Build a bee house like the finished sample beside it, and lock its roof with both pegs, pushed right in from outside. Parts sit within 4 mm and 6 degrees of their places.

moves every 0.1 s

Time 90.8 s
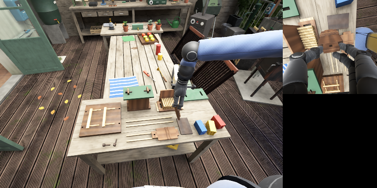C547 R554661376499600500490500400035t500470677i515535679m485520675e649539338

R475474519498499508500
R468473524497499510500
R462480529497500512500e491501508
R461491531497500513500e489506510
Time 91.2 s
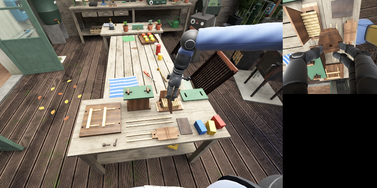C547 R542651386485599496491494401035t500470677i515535679m485520675e646538341

R467506529498499511500
R475516524499499509500
R486520517
R494517511
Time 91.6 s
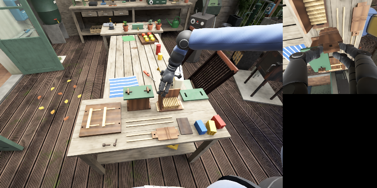C547 R531656396474596492493490401035t500470677i515535679m485520675e641543346

R498509505
hold
hold
hold
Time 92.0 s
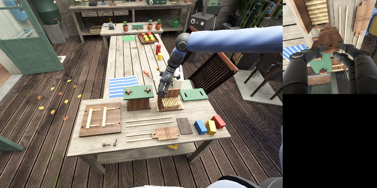C547 R531659398473596493493491401035t500470677i515535679m485520675e640544346

hold
R503500503500501501500
R507501506500501502500
R511502510500501503500
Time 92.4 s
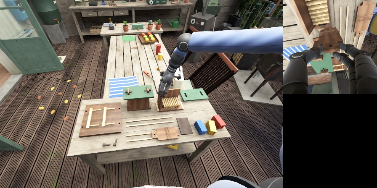C547 R532659399472596493492491401035t500470677i515535679m485520675e642545345

R514504513500500504500
R514506515500500504500
R512506513500501503500e505504496
R508505509
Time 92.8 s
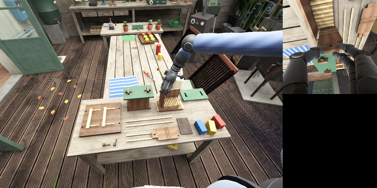C547 R538662405467594493492490401035t500470677i515535679m485520675e644547343

R504503506
hold
hold
hold
